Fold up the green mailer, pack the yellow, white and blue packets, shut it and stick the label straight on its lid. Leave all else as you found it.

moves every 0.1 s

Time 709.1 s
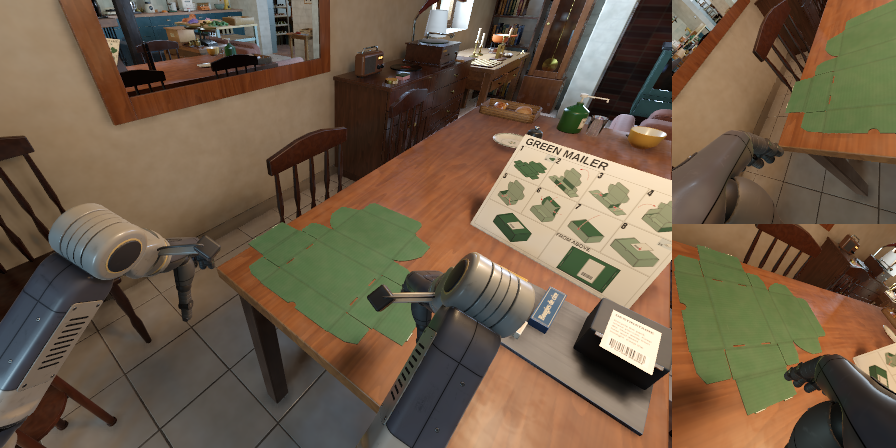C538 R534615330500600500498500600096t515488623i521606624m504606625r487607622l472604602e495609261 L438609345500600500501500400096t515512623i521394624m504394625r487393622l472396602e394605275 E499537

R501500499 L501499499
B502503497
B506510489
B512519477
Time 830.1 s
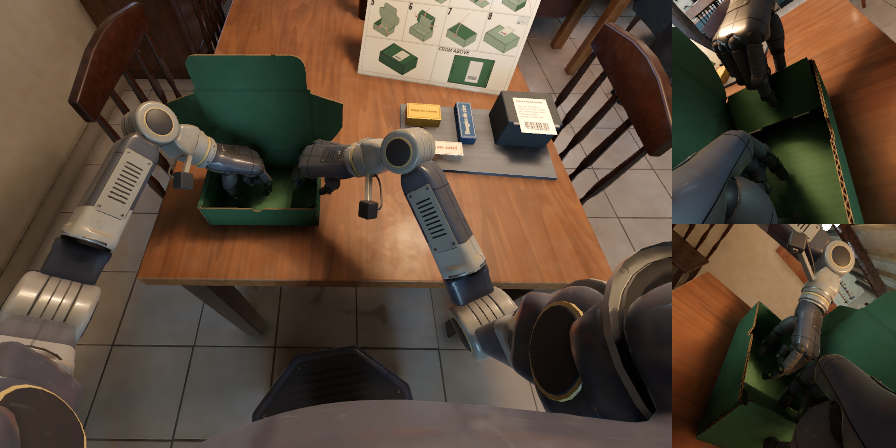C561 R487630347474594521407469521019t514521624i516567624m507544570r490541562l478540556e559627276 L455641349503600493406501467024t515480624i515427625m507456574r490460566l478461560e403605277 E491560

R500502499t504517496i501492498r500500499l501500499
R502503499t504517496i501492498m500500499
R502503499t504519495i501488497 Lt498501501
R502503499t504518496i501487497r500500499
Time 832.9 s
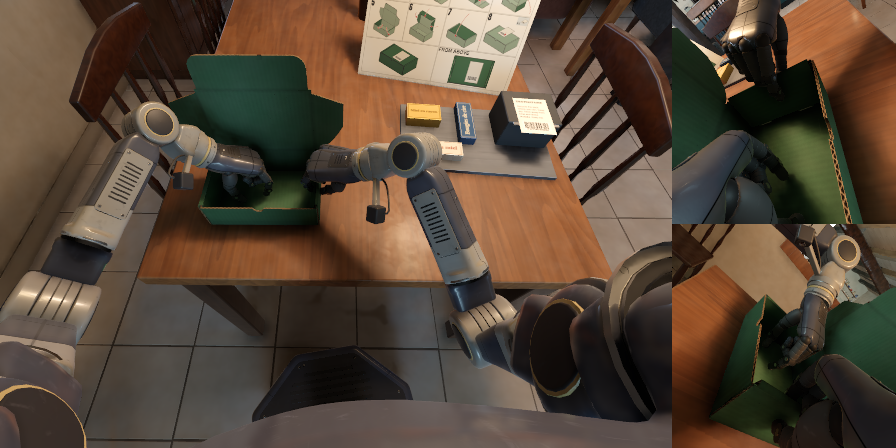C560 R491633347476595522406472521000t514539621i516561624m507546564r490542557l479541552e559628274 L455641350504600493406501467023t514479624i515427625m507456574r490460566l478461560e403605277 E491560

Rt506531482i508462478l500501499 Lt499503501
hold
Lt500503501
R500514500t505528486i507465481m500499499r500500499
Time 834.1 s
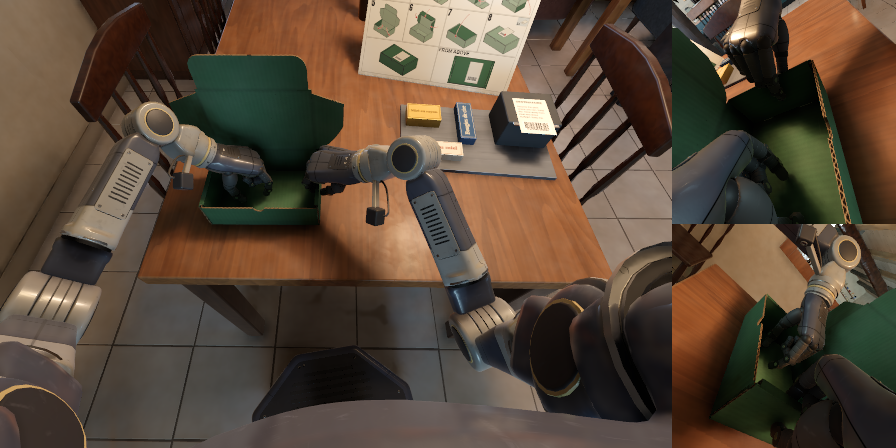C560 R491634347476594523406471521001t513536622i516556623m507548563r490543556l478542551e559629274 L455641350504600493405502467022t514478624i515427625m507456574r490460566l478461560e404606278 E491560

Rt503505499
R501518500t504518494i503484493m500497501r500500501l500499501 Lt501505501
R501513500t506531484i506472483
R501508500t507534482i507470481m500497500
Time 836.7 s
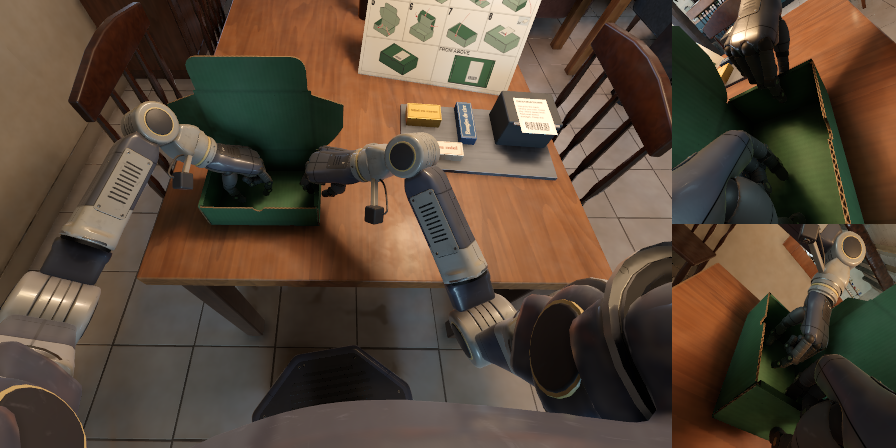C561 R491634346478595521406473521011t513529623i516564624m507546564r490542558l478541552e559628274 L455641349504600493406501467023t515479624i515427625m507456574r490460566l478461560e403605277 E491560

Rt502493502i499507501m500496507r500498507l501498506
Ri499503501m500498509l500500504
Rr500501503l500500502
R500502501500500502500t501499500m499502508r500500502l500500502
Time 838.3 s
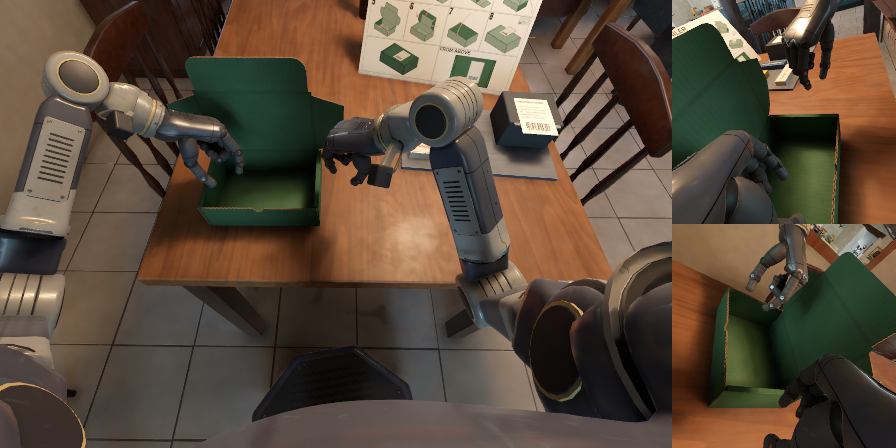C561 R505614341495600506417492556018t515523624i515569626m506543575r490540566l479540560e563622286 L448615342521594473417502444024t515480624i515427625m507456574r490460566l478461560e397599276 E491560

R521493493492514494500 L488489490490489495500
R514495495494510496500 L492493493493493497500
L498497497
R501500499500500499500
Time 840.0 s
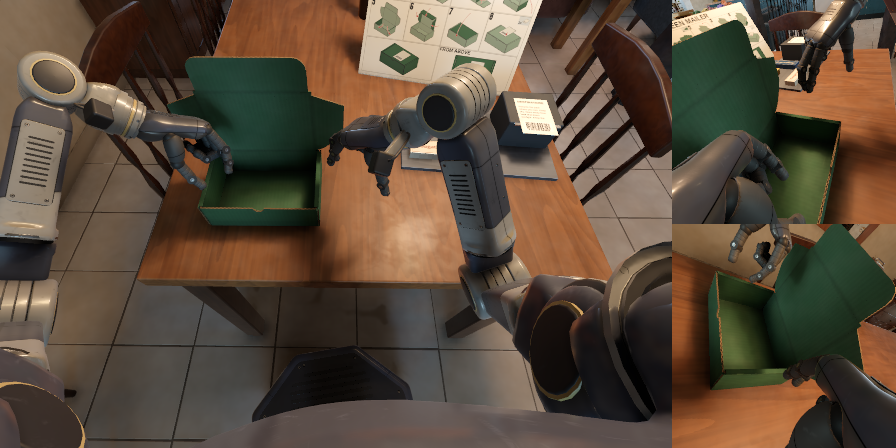C561 R512612342501600502422500563096t515488623i523606624m506606626r490540566l479540560e564620289 L444612340530590467424501435024t515480624i515427625m507456574r490460566l478461560e396600273 E491560

R529503541509489496500 L482502502495489489500
R530503542509489497500 L482502501495488489500
R530503542509489497500 L482503501495488489500e498507488
R530503542510489496500 L482503501495488489500
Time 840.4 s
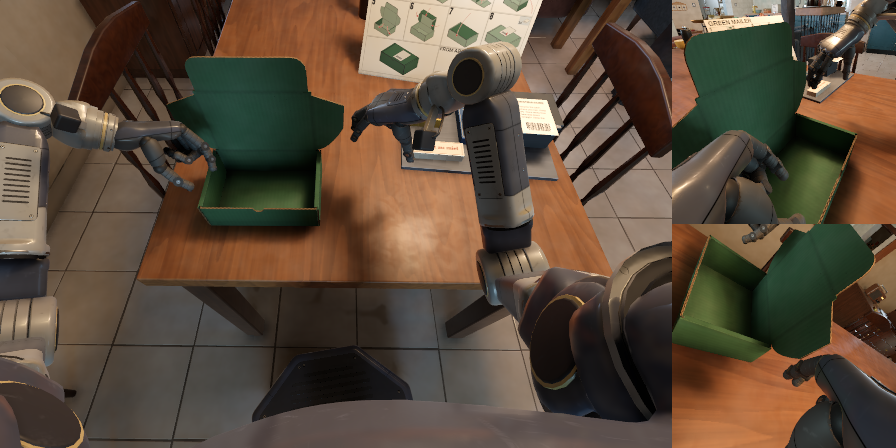C561 R525614361505599515413497549096t515488623i523606624m506606626r490540566l479540560e570616293 L436613341550580467438507422024t515480624i515427625m507456574r490460566l478461560e396604267 E491560

R530503542510489496500 L481503501495488490500
R530503542510489497500e514485512 L482503501495489489500
R530504542510489497500 L482503501495489489500
R530504542510489496500 L482502501495488489500
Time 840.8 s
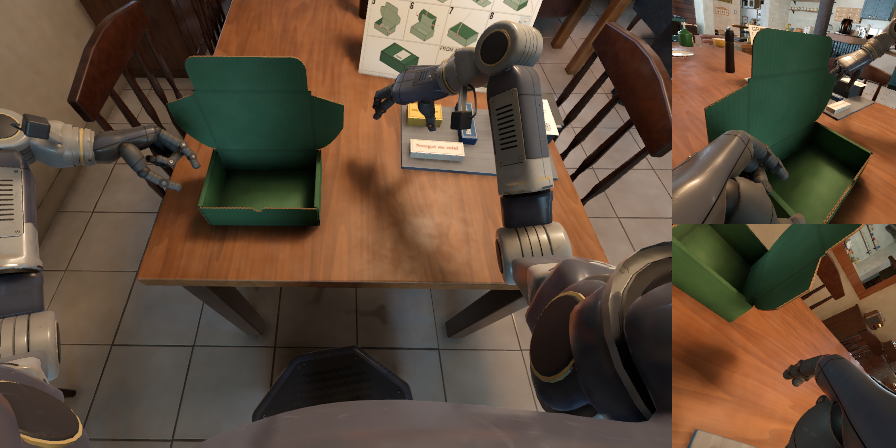C561 R538615380507595530406496533096t515488623i523606624m506606626r490540566l479540560e576610299 L429614342568568472454510412024t515480624i515427625m507456574r490460566l478461560e396607263 E491560

R530503541510489496500 L482503500495488489500
R530503541510489496500 L483503500495488489500
R530503542510489496500 L483503500495488490500
R529503541509489496500 L482503501495489490500
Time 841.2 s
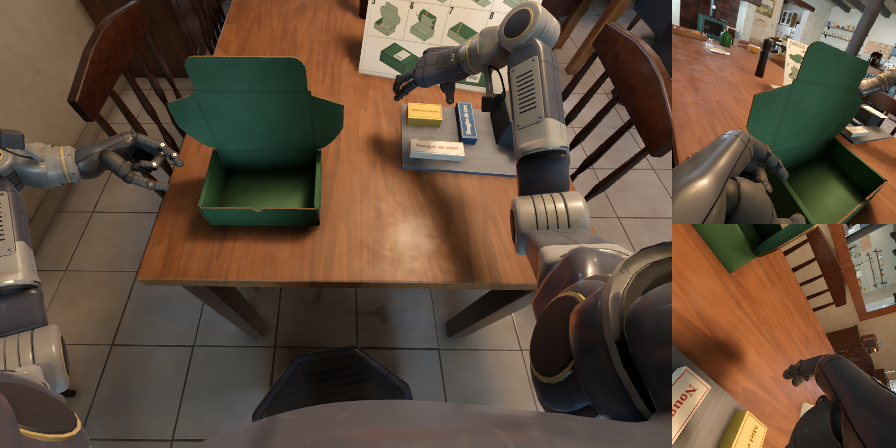C561 R552617400506590544401499516096t515488623i523606624m506606626r490540566l479540560e579599307 L421615343583553482473508404024t515480624i515427625m507456574r490460566l478461560e398611258 E491560

R520502526507493498500 L483504500495489489500
R507500509 L483503500495488489500
L483503499495488489500
R499499498500500499500 L483503499495489489500
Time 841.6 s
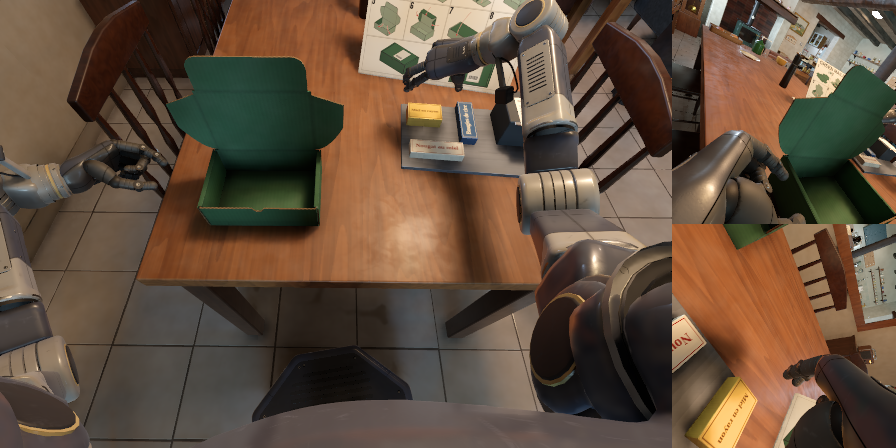C561 R557617407504587550400500509096t515488623i523606624m506606626r490540566l479540560e579594310 L414616344593537494492503400024t515480624i515427625m507456574r490460566l478461560e400614255 E491560

L489502500496493493500
R500500499
L500499500500499500500
hold
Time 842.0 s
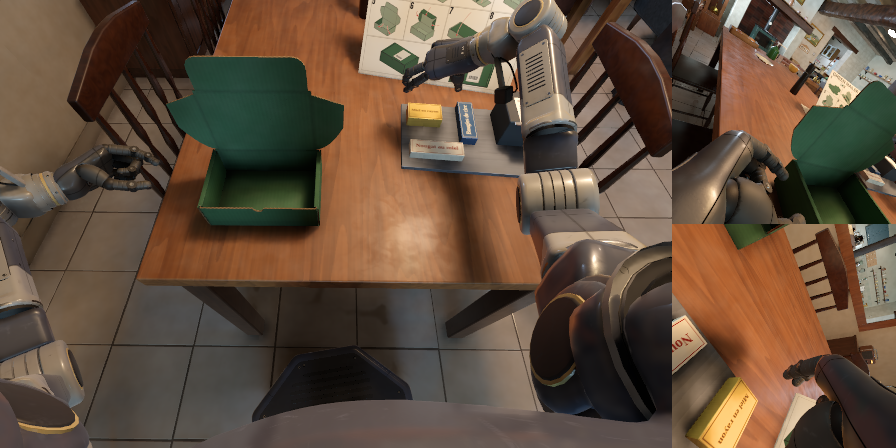C561 R557617407505587549400500509096t515488623i523606624m506606626r490540566l479540560e579594310 L411616344595531499499500400024t515480624i515427625m507456574r490460566l478461560e401615254 E491560

hold
hold
L500499498
R501499498 L501499497
L501499497e497498498
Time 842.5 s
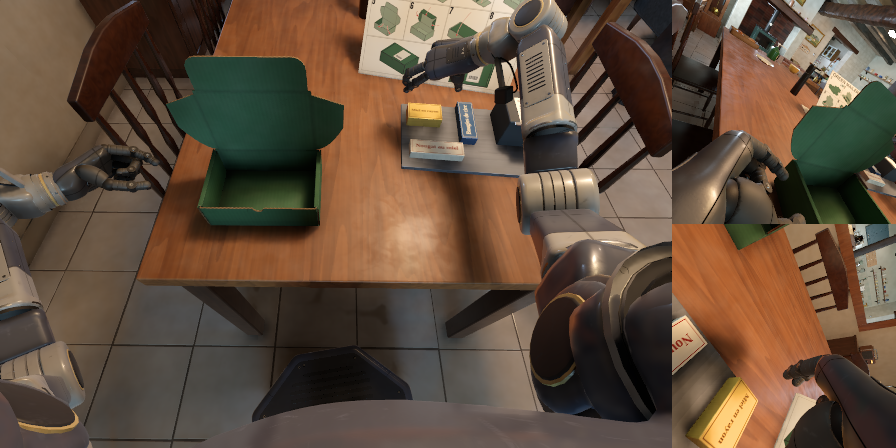C561 R557617407505587549400501509096t515488623i523606624m506606626r490540566l479540560e579594310 L411616344595531499499500400024t515480624i515427625m507456574r490460566l478461560e401615253 E491560

hold
hold
R500503499
R500519499
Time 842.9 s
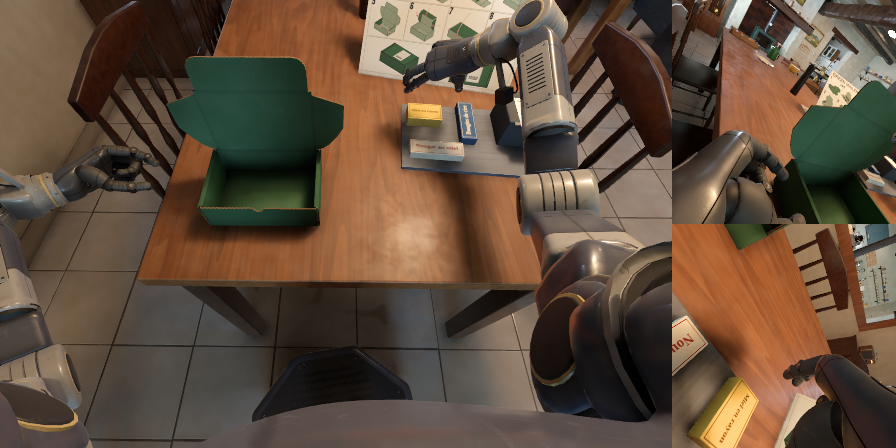C561 R557618407505587549400501509096t515488623i523606624m506606626r490540566l479540560e579594310 L411616344595531499499500400024t515480624i515427625m507456574r490460566l478461560e400614253 E491560

R499535500500501500500
R499536500
R500529499
R500523499
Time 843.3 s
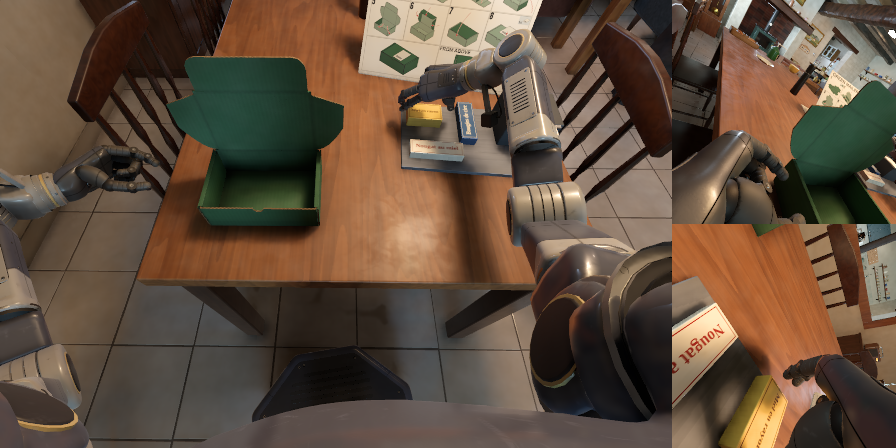C561 R557633407505587549401501510096t515488623i523606624m506606626r490540566l479540560e577599308 L411616344595531499499500400024t515480624i515427625m507456574r490460566l478461560e400614253 E491560

R500520499
R500512499
hold
hold
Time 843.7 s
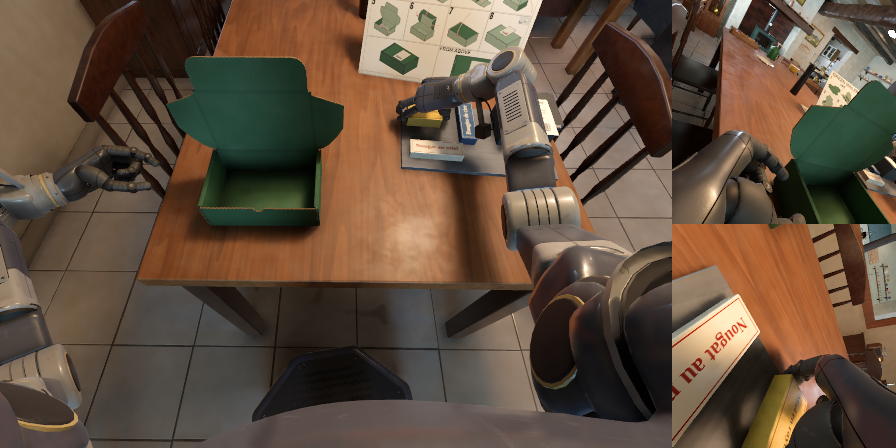C561 R557639407505587549401501510096t515488623i523606624m506606626r490540566l479540560e575601307 L411616344595531499499500400024t515480624i515427625m507456574r490460566l478461560e400615253 E491560

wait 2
Rt500504501i500492501m500496499
Ri500491501m500495499
Rt500506501i500492501m500495500
Rt500507500i501494500m500494500
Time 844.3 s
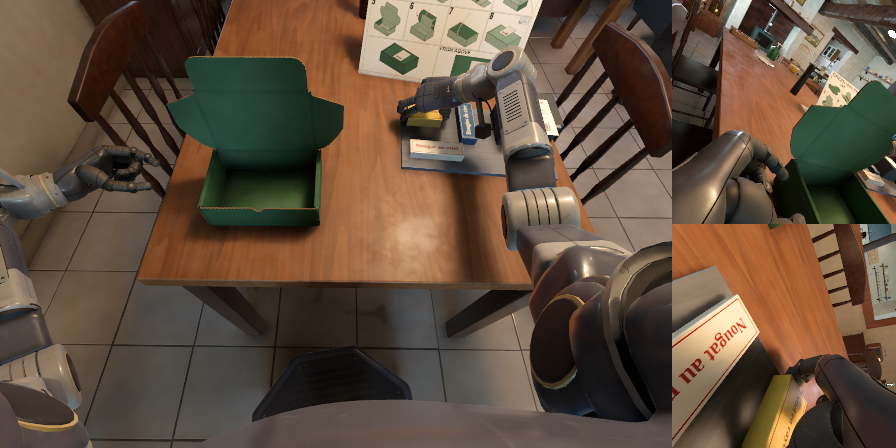C561 R557638407505587549401500510092t515492624i523597625m506602625r490540566l479540560e576601307 L411616344595531499499500400024t515480624i515427625m507456574r490460566l478461560e400614253 E491560

Rt500506500i501494500m500494500
Rt500503500i500499500m500495500
Rt500499500m500494500
Rm500494500
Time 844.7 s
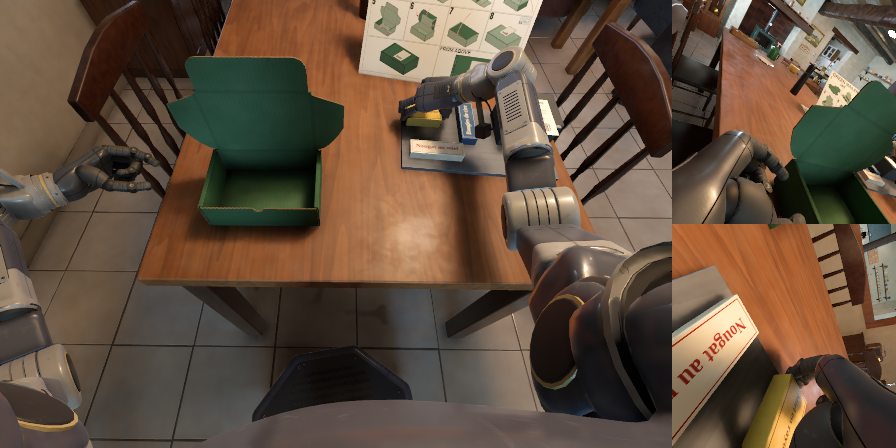C561 R557638407505587549401500510085t515497624i523597625m506595625r490540566l479540560e576601307 L411616344595531499499500400024t515480624i515427625m507456574r490460566l478461560e401614253 E491560

Rt500506501i500495501m500498500
Rt500514501i500492501m500498500r500501498l500500498
Rt500519501i500489501m500495500r500500497
Ri500489501m500492500r500500497l501500497
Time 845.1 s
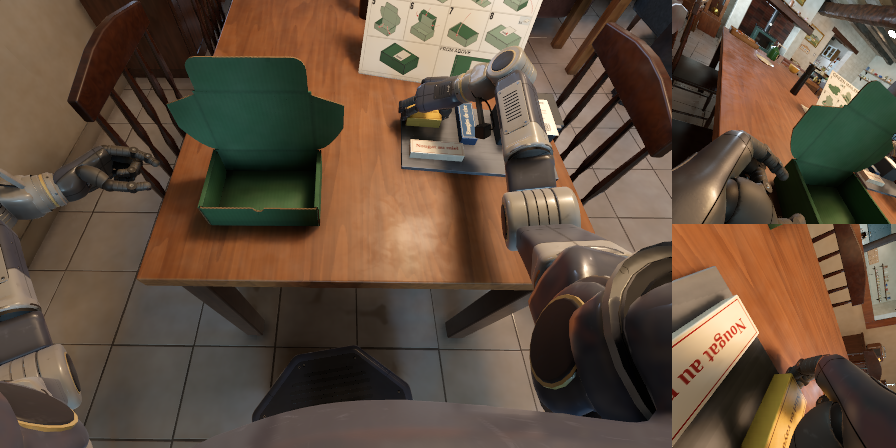C561 R557638407505587549401500510082t515500624i523597625m506596625r490540565l479540558e576601307 L411616344595531499499500400024t515480624i515427625m507456574r490460566l478461560e401615253 E491560

Rt500514501i500489501m500491500r500500497
Rr500500497l501500498
R502500499r500500497l500500498
hold
Rr500500497l500500498
hold
Rr500501497l500501498
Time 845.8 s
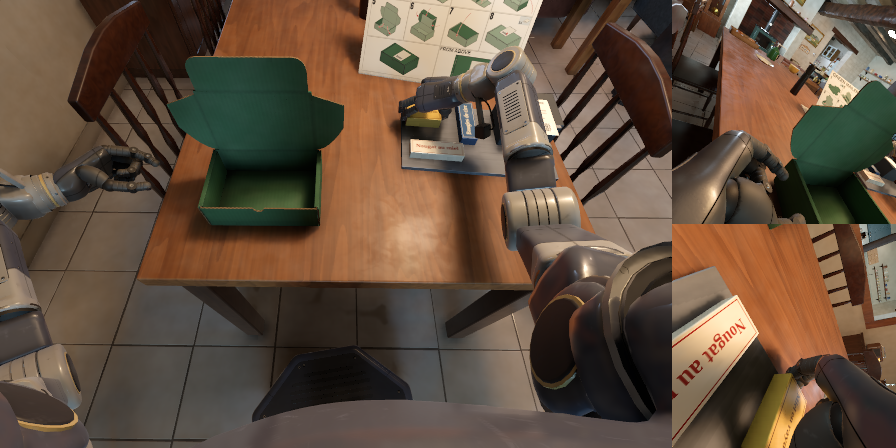C561 R557638407505587549401500510081t515500625i523596625m506595625r490540558l479540553e576601307 L411616344595531499499500400024t515480624i515427625m507456574r490460566l478461560e401615253 E491560

hold
R502497499
R502478499r499501499l500501499
R502457499e509488505
R500447498e510483507
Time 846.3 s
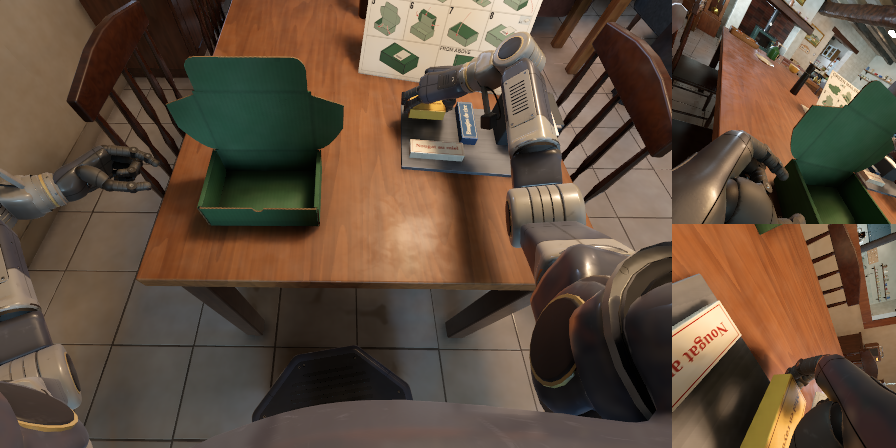C561 R557629407506587549401501510081t515499625i524595625m506595625r490541557l478541552e577598308 L411616344595531499499500400024t515480624i515427625m507456574r490460566l478461560e400614252 E491560

R497451495500502501500t500515501i499492501r500502499
R489469484498508503500
R481489471496513504500
R477497464496516505500
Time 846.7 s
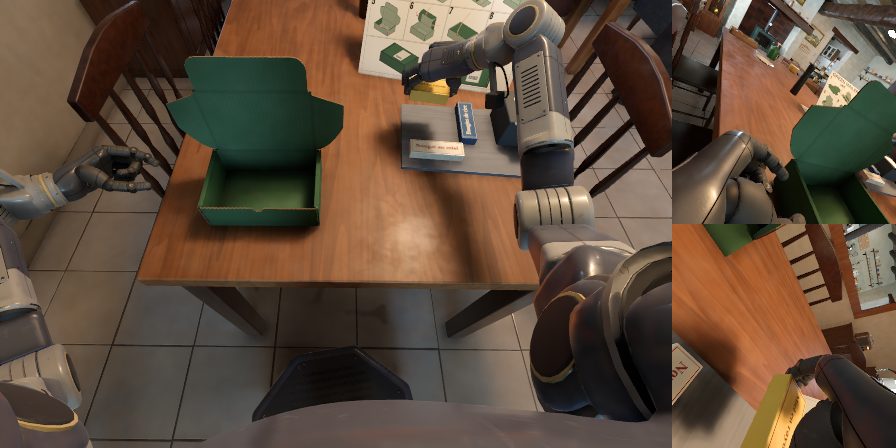C561 R552616400508588546402498521081t515499625i523595625m506594625r490543556l478542551e579601305 L411616344595531499499500400024t515480624i515427625m507456574r490460566l478461560e400614252 E491560

R476497463496517505500
R476497463495516505500
R477497464495516505500
R477497465496517505500
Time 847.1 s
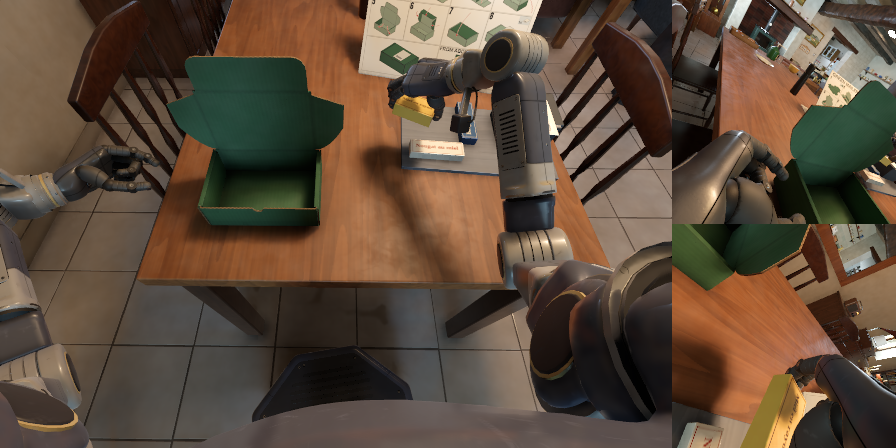C561 R543615386512591539410493543081t515499625i523595625m506594625r490543556l478542551e575613295 L411616344595531499499500400024t515480624i515427625m507456574r490460566l478461560e400614253 E491560

R476497464496517505500
R476497464495516505500
R477497464495516505500
R478498464495516505500
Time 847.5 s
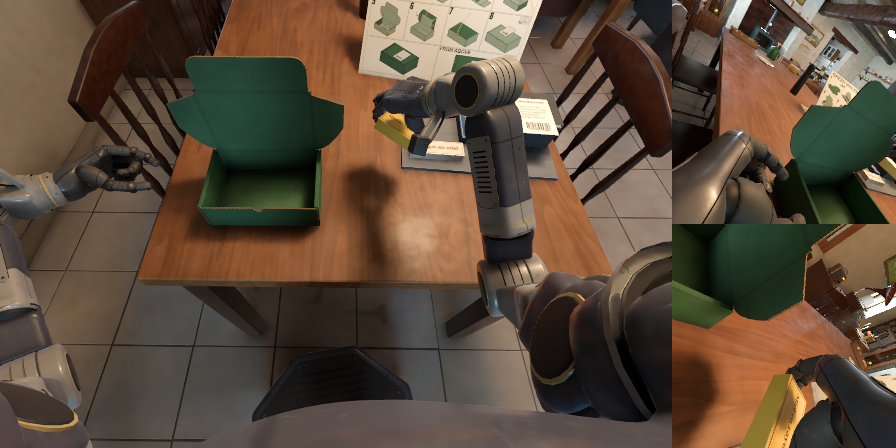C561 R532614369513595529427490567081t515499625i523595625m506594625r490543556l478542551e569620288 L411616344595531499499500400024t515480624i515427625m507456574r490460566l478461560e401614253 E491560

R477498464495516505500
R477497464495517505500
R478497464495517505500
R478498464495516505500
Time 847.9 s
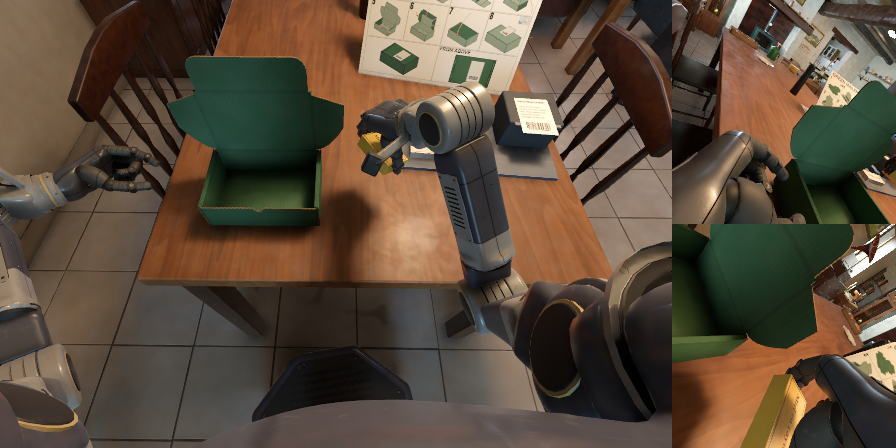C561 R521614352512598519447490584081t515499625i523595625m506594625r490543556l478542551e562624283 L411616344595531499499500400024t515480624i515427625m507456574r490460566l478461560e401614253 E491560

R477498466496516504500
R474498474497516500500
R470499484497514496500
R466501496498513492500e479483535
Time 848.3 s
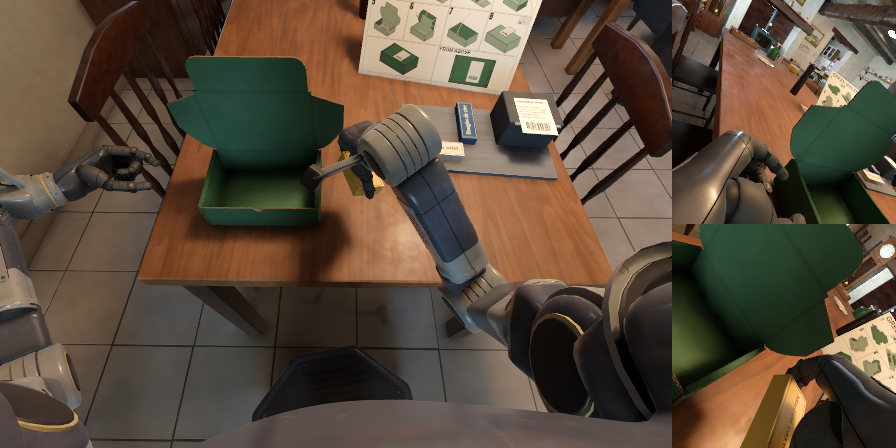C561 R511613342513598512466493594081t515499625i523595625m506594625r490543556l478542551e555623288 L411616344595531499499500400024t515480624i515427625m507456574r490460566l478461560e400614253 E491560

R464502504500512489500e470480534
R468500506500510489500e454490513
R472500504500509491500e444499490
R473502502500508490500e446499483
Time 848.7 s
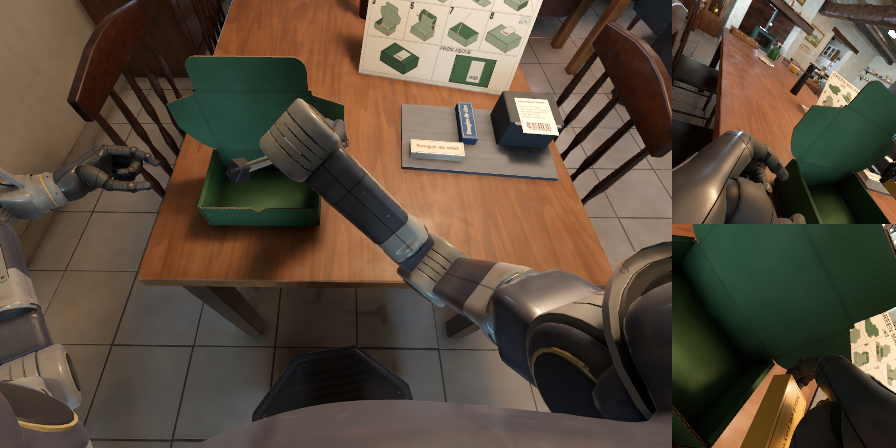C561 R496614343531595506485499599081t515499625i523595625m506594625r490543556l478542551e537618294 L411616344595531499499500400024t515480624i515427625m507456574r490460566l478461560e401614253 E491560

R469503504500509488500e447492486
R467505506500510488500e451485491
R471512508500509490500e467486496
R480517510501506493500
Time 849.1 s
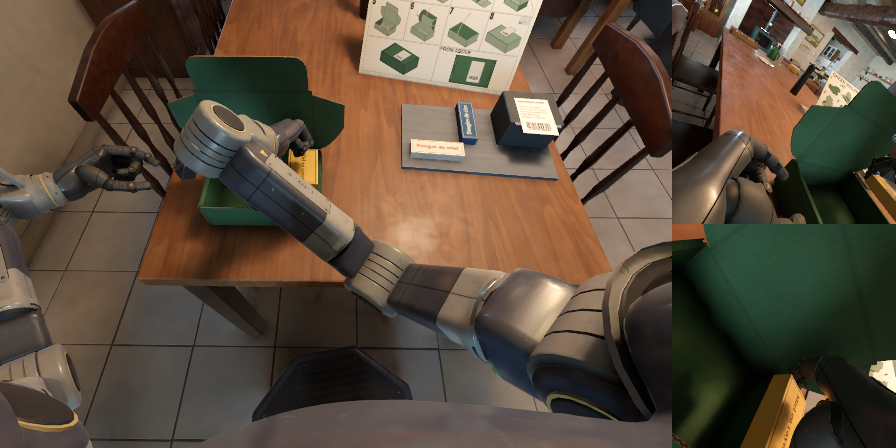C561 R483617346548588499499501600081t515499625i523595625m506594625r490543556l478542551e517613290 L411616344595531499499500400024t515480624i515427625m507456574r490460566l478461560e401614253 E491560

R492512507
hold
hold
hold
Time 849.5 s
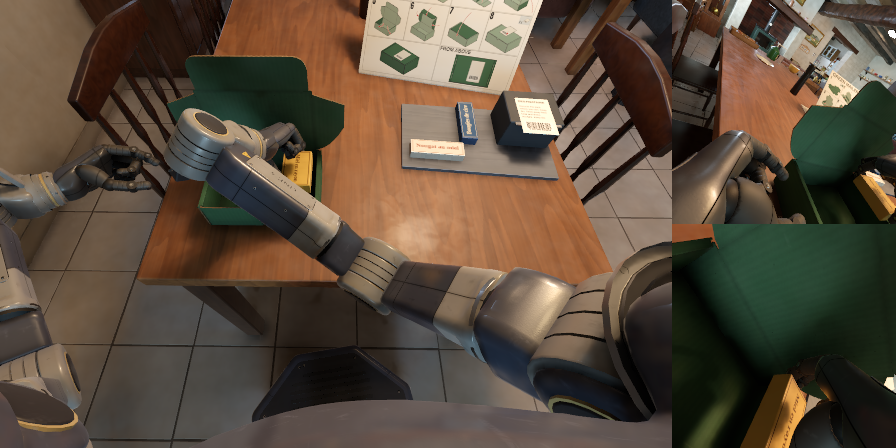C561 R480620348550586499501500600081t515499625i523595625m506594625r490543556l478542551e515612290 L411616344595531499499500400024t515480624i515427625m507456574r490460566l478461560e401614253 E491560

R500516500
R500532501
R501536501
R501532500
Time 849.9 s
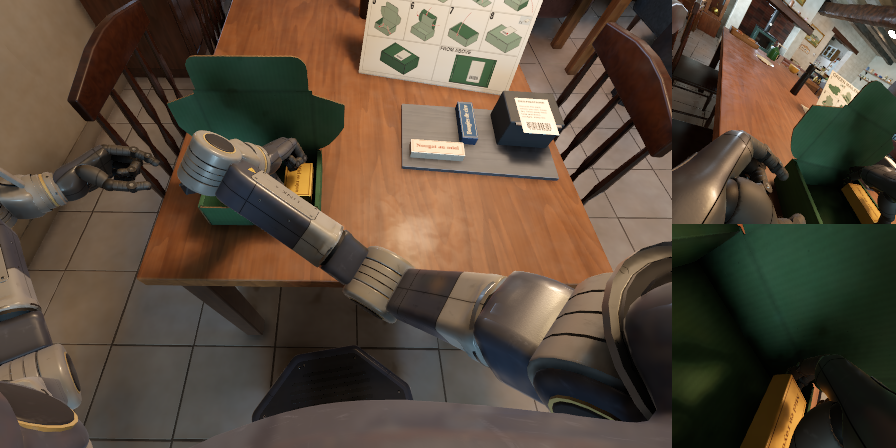C561 R480631348550586499501500600081t515499625i523595625m506594625r490543556l478542551e518615287 L411616344595531499499500400024t515480624i515427625m507456574r490460566l478461560e401614253 E491560

R501525500
R501517500
R501509499
hold
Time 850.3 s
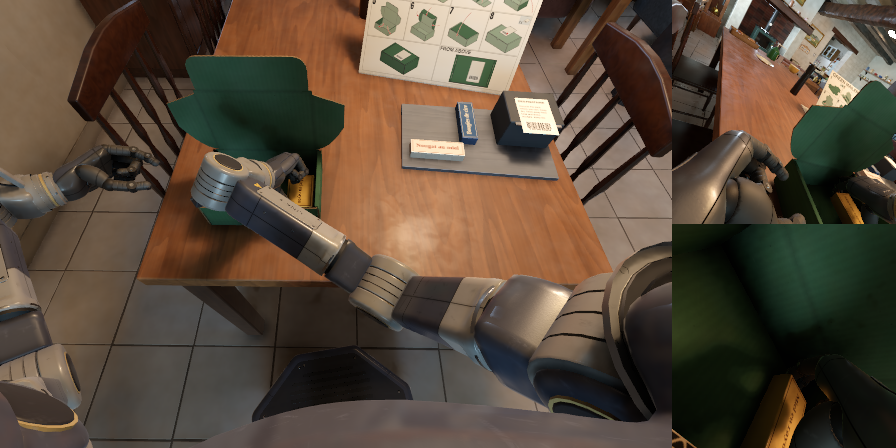C561 R480640349550587499501500600081t515499625i523595625m506594625r490543556l478542551e520617285 L411616344595531499499500400024t515480624i515427625m507456574r490460566l478461560e401614253 E491560

hold
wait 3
R502499499
hold
hold
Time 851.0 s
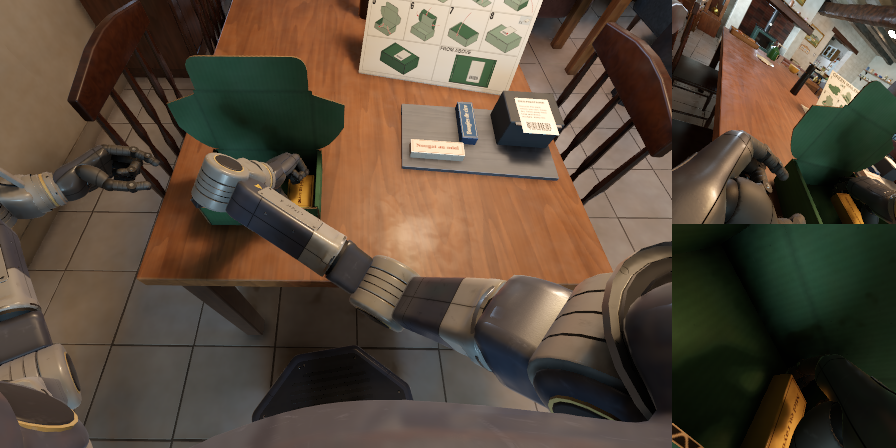C561 R480640348550587499501500600081t515499625i523595625m506594625r490543556l478542551e520617285 L411616344595531499499500400024t515480624i515427625m507456574r490460566l478461560e401614253 E491560

hold
Rt500508501i500496501m500496500
R501499500500501500500t500499500i500499500m500499500
Rt500499500i500502500m500502500
R501495499t500498500i500503500m500503500
R501479499t500497500i500504500m500504500
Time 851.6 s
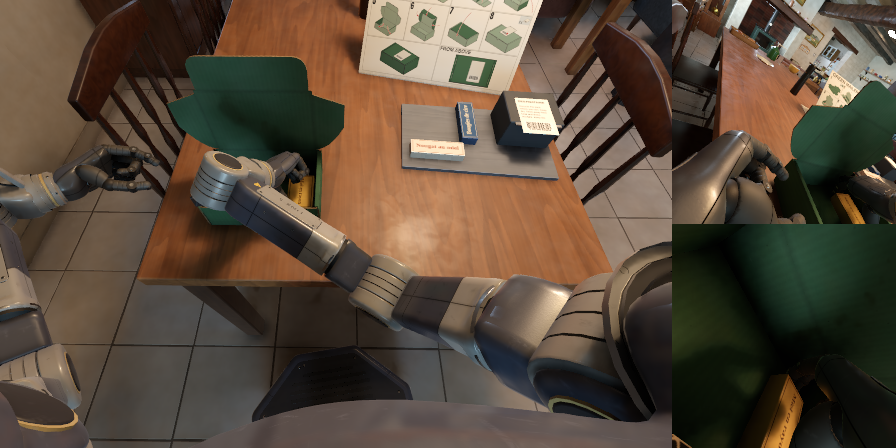C561 R480638348550586499502500600086t515496624i523598625m506597625r490543556l478542551e519617285 L411616344595531499499500400024t515480624i515427625m507456574r490460566l478461560e401614253 E491560

R501462500t500494500i500506500m500507500r500499502l500499502
R501455500r500497503l500498504
R501457499r500498506l500499503
R501474499r500499503l501498503
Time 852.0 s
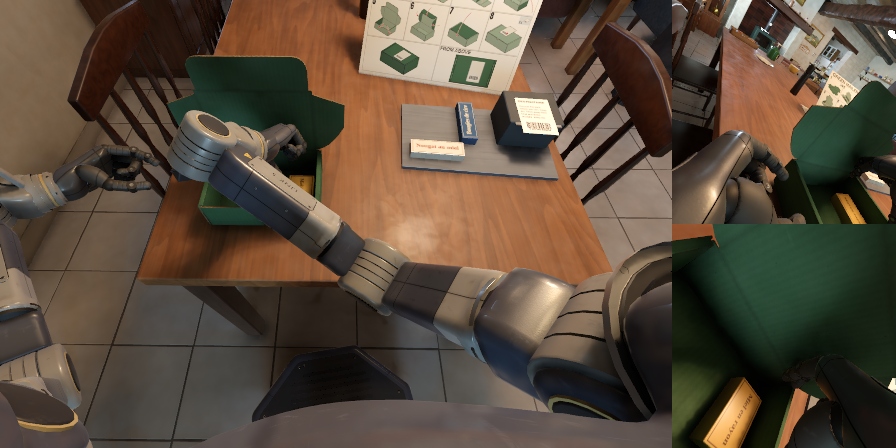C561 R480621349550587499502500600096t515491624i523603625m506603625r490540559l478540555e515612290 L411616344595531499499500400024t515480624i515427625m507456574r490460566l478461560e401614253 E491560

R501491499r500500502l501498503
Rr500500502l501499503
hold
R502499498t500506500i500496500m500496500r500500504l500501502
R509490492500500503500t500513500i500488500m500488500
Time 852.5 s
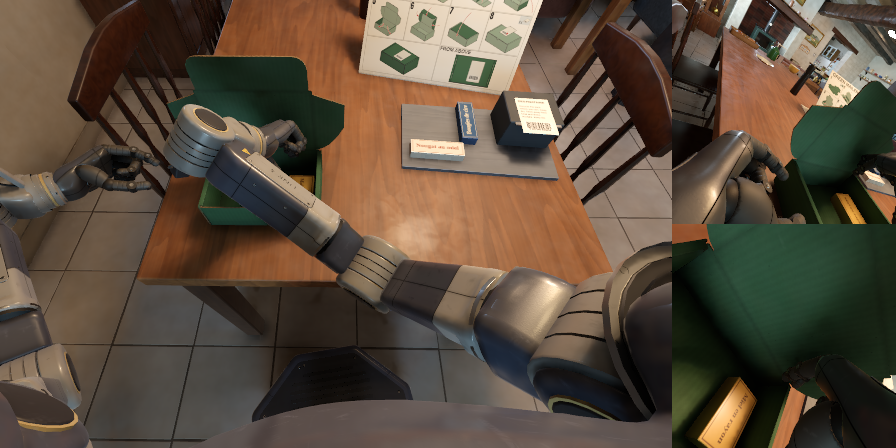C561 R480619348550587499502500600095t515492624i523601625m506602625r490540564l479539558e515611291 L411616344595531499499500400024t515480624i515427625m507456574r490460566l478461560e401614253 E491560

R518482487500500508500t500513500i500488500m500488500e503508489
R529485488500500513500t500511500i500489500m500488500r500500501e507515480
R538493490500501515500t500505500i500498500m500497500e513519478
R542497493501502516500t500510500i500496500m500495500r500500498l501500499e518519482
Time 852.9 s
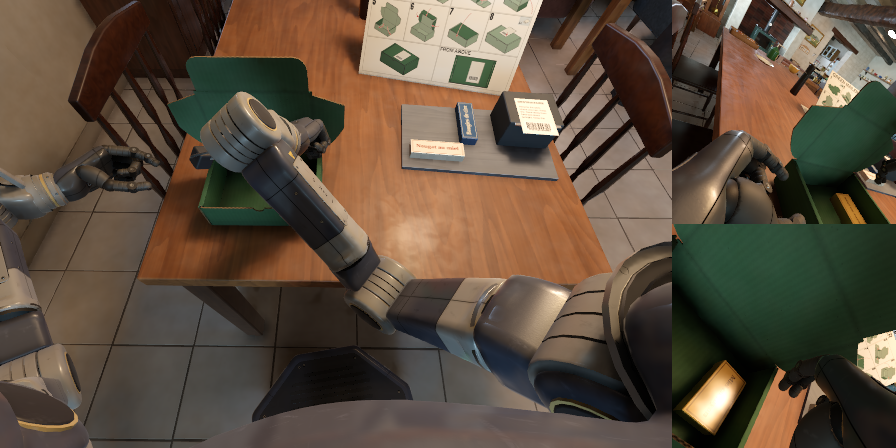C561 R489614344537593499502500600067t515506624i523588626m506589625r490540566l478539559e519618283 L411616344595531499499500400024t515480624i515427625m507456574r490460566l478461560e401615253 E491560

R541498494501501517500t500502500i501500500m500499500r500500501l501500500
R541498494500501517500t500507500i500497500m500496500r500500499
R541498495500501516500t500497500m500499500r500500501l500500501
R541499502500501513500m500499500
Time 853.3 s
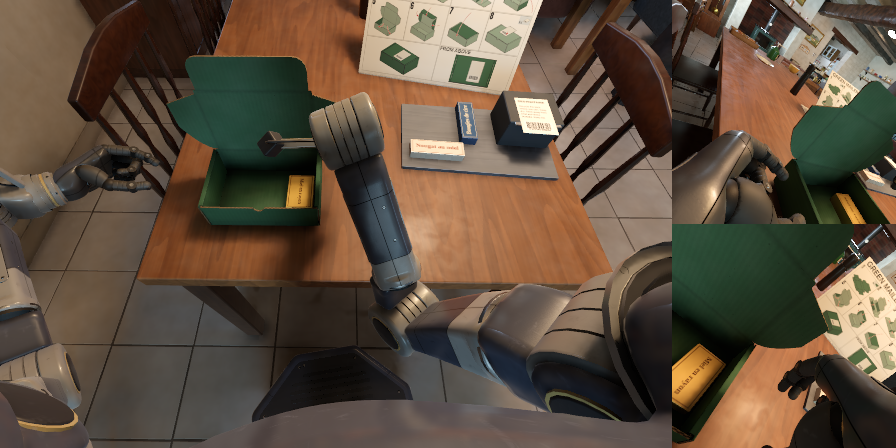C561 R508613341508600500504500600058t515513624i523586626m506585625r490540565l479539559e528624277 L411616344595531499499500400024t515480624i515427625m507456574r490460566l478461560e401614253 E491560

R540500511500502508500
R539501521500502504500
R539502528
R539503531500502500500
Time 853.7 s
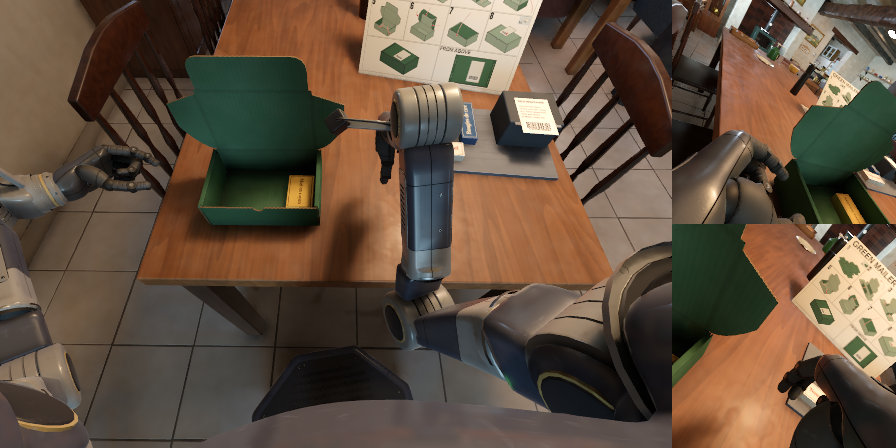C561 R523614348500600500506500600062t515509624i523585626m506585625r490540566l479539560e533625280 L411616344595531499499500400024t515480624i515427625m507456574r490460566l478461560e401614253 E491560

R539503530
R539502530501502500500
R539503530501502500500
R539503530501502500500
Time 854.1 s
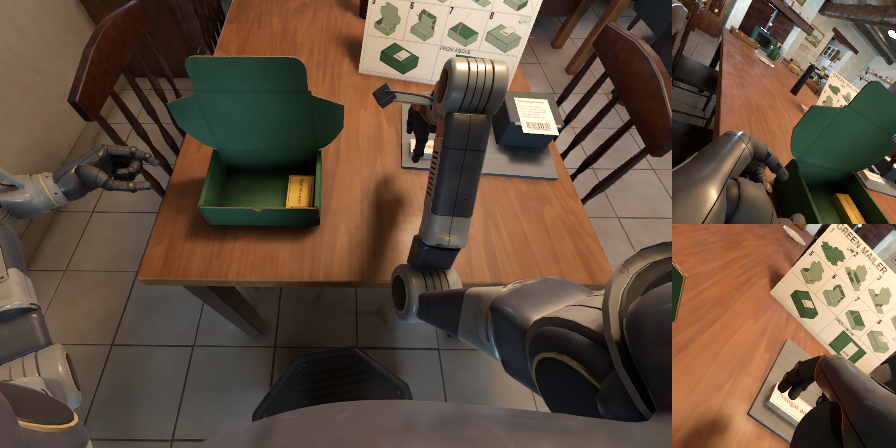C561 R542615363500600499508501600062t515509624i523585626m506585625r490540566l479539560e536621288 L411616344595531499499500400024t515480624i515427625m507456574r490460566l478461560e401614253 E491560

R539502530501502500500
R538502531500502499500
R536502528500502499500
R522501517
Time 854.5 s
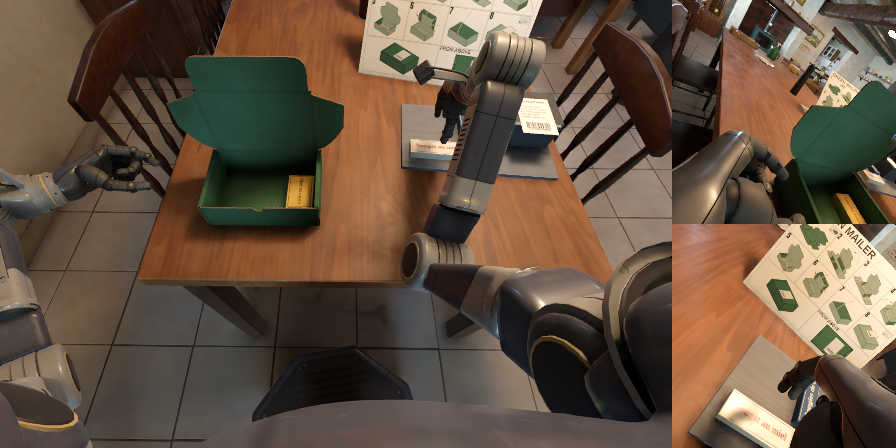C561 R559616377500600499511501599062t515509624i523585626m506585625r490540566l479539560e541616297 L411616344595531499499500400024t515480624i515427625m507456574r490460566l478461560e401614253 E491560

R507500505
hold
hold
hold
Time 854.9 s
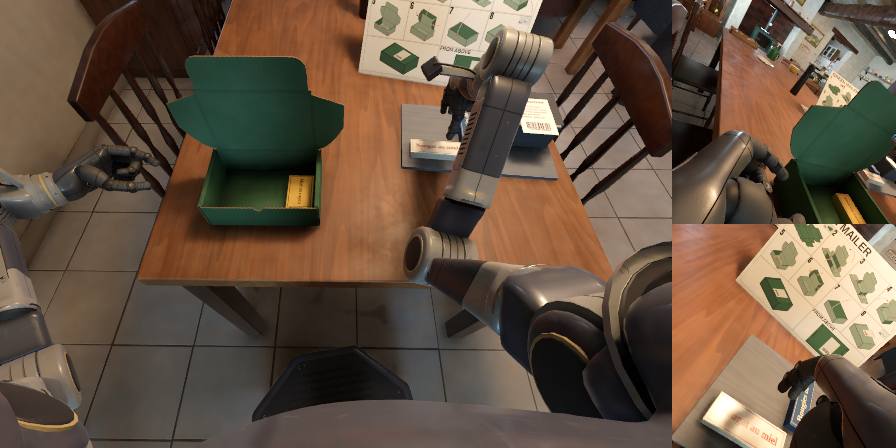C561 R561617378500600499512501599062t515509624i523585626m506585625r490540566l479539560e541616298 L411616344595531499499500400024t515480624i515427625m507456574r490460566l478461560e401614253 E491560

hold
R500500499
hold
R500500499
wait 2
R499519501
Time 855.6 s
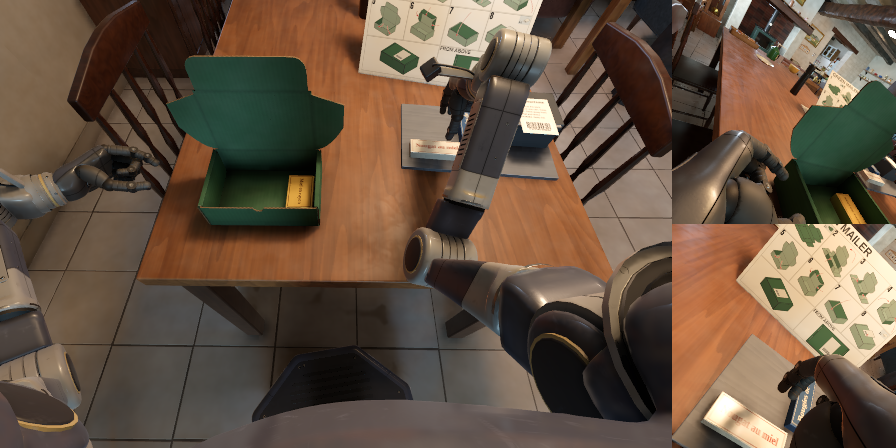C561 R560617378501600499512501599062t515509624i523585626m506585625r490540566l479539560e541616298 L411616344595531499499500400024t515480624i515427625m507456574r490460566l478461560e401614253 E491560

R498537502500499500500
R499537501
R500529500
R500524499
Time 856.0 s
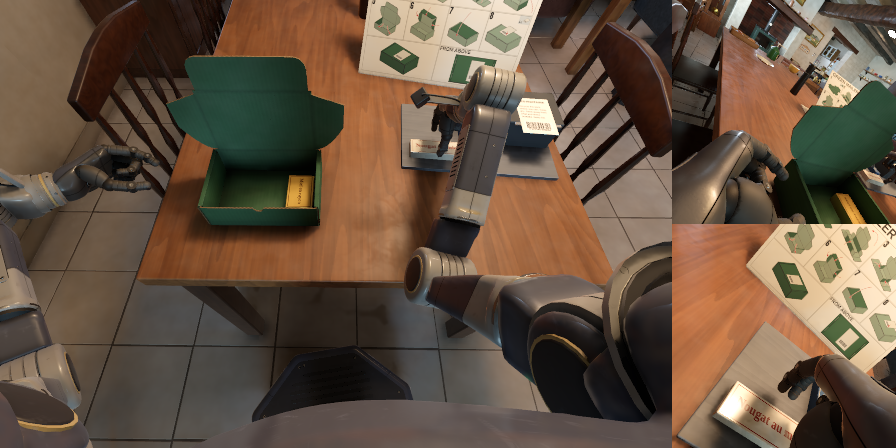C561 R560632379501600499511501599062t515509624i523585626m506585625r490540566l479539560e541621290 L411616344595531499499500400024t515480624i515427625m507456574r490460566l478461560e400614253 E491560

R501521499
R501513499
hold
hold
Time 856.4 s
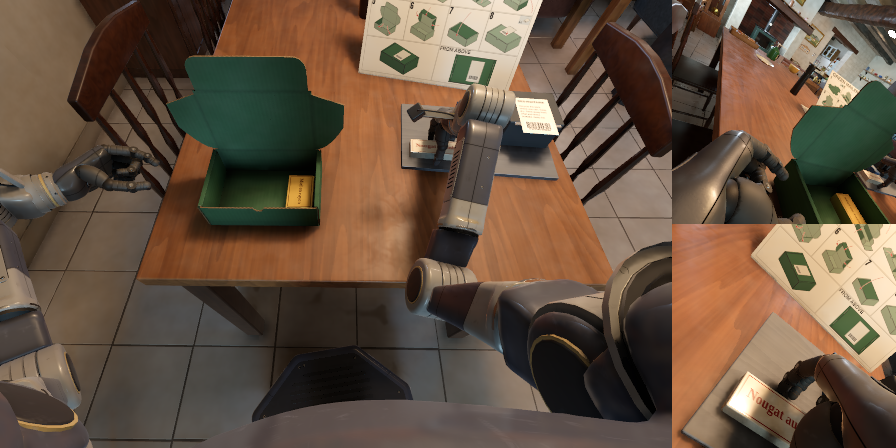C561 R560638379501600499511501599062t515509624i523585626m506585625r490540566l479539560e542623287 L411616344595531499499500400024t515480624i515427625m507456574r490460566l478461560e401614253 E491560

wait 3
R501499499
hold
R501499499
hold
hold
Rt500505500i500496500m500495500
hold
Rt500505500i500496500m500495500
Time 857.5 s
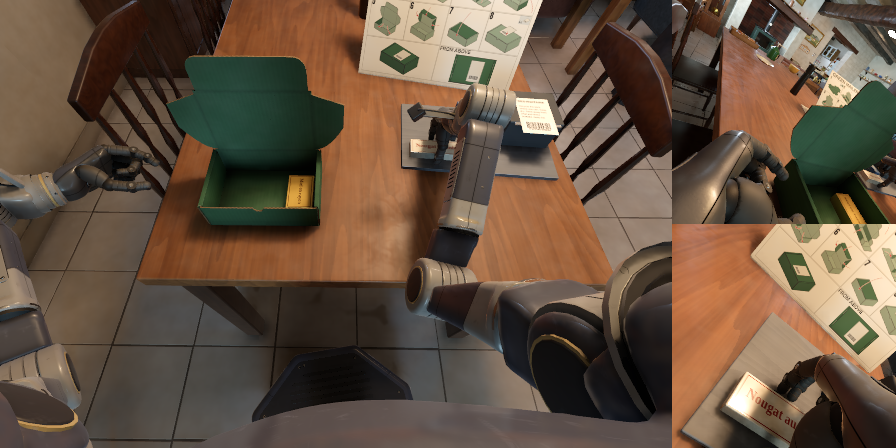C561 R560637379501600499511501599055t515512624i523582626m506582625r490540566l479539560e542623288 L411616344595531499499500400024t515480624i515427625m507456574r490460566l478461560e401614253 E491560

Rt500504500i500495500m500495500
Rt500504500i500495500m500495500
Rt500504500i500495500m500495500
Rt500504500i500495500m500495500
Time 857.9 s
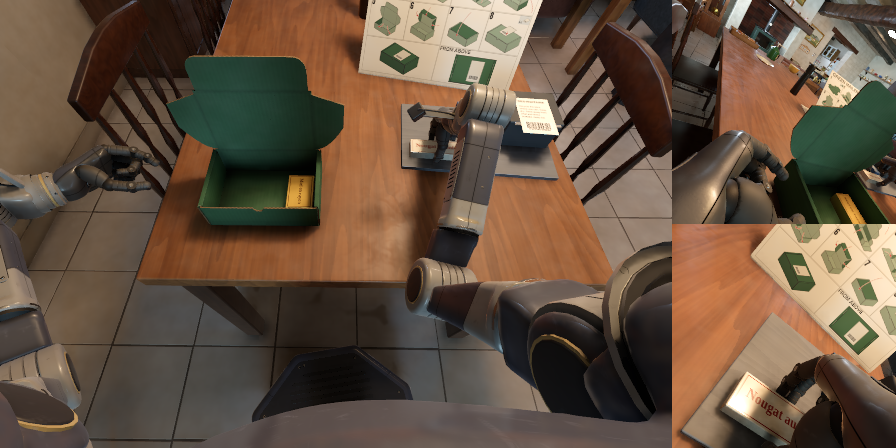C561 R560637379501600499511501599045t516517624i523577626m506576625r490540566l479539560e542623288 L411616344595531499499500400024t515480624i515427625m507456574r490460566l478461560e401614253 E491560

Rt499504500i500495500m500495500
Rt499504500i500495500m500501500
Rt499500500i500499500m500499500
Rt500506499i500497499m500496499r500500499l500500499
Rt501511498i500494499m500493498r500500497l500500497
